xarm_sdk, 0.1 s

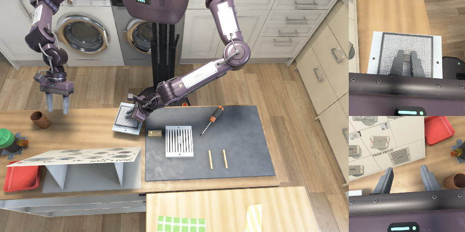R 585 -283 226, 65 2 -76, 3 -100 0, 53. L 477 -42 94, 4 -67 -74, -100 -4 -2, 13. Base. Camera 937 237 1000, -48 -6 -87, -20 98 4
right.set_servo_cartesian([585.1, -283.0, 226.5, 179.9, -40.2, 1.8])
right.set_gripper_position(408)
left.set_servo_cartesian([476.8, -42.1, 93.9, -178.1, -42.0, -89.0])
left.set_gripper_position(99)
base.move(0.0, 0.0, 0.0)

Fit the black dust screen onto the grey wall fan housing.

right.set_servo_cartesian([585.3, -283.2, 226.2, 179.8, -40.2, 1.8])
left.set_servo_cartesian([476.7, -41.1, 88.2, -177.8, -41.5, -88.8])
left.set_gripper_position(0)
base.move(-0.1, 0.1, 0.0)
